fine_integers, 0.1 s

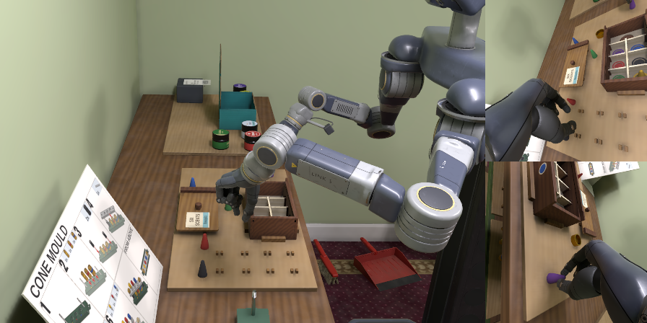R 424 -263 53, 26 -22 -94, 64 77 0, 0, tips 15 37 125, 16 58 126, 6 44 73, -10 41 64, -21 39 58. L 539 191 147, 0 0 -100, -58 82 0, 7, tips 15 -31 124, 16 -62 125, 6 -44 74, -10 -40 66, -21 -39 60. Base. Camera 602 1225 755, -5 -91 -42, -100 4 4
42360,-26315,5334,9482,26424,-1681,0,1521,3740,12457,1605,5764,12558,644,4351,7279,-950,4069,6439,-2117,3914,5834,53871,19127,14712,-9529,29913,13,689,1484,-3108,12424,1564,-6215,12541,620,-4378,7431,-975,-4039,6589,-2149,-3914,5987,0,0,0

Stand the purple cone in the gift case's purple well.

42359,-26326,6283,9481,26424,-1680,0,1592,4400,12287,1680,5083,12359,644,4351,6979,-1050,4069,6139,-2104,3908,5649,53867,19140,14717,-9530,29913,11,668,1443,-3100,12391,1576,-6198,12575,616,-4367,7429,-980,-4057,6633,-2103,-3920,6008,-5,-7,1
